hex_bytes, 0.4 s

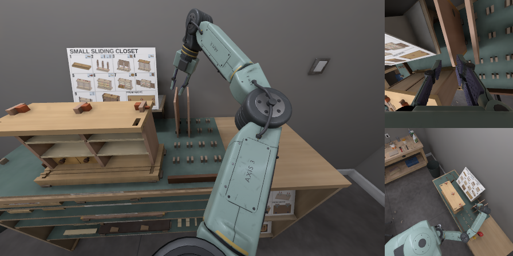R -69 209 580, -37 92 13, 89 39 -23, 32. Base. Camera 510, 0 60 80, 100 0 0

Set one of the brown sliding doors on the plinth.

A7D7148E95D098458DBAB800800800
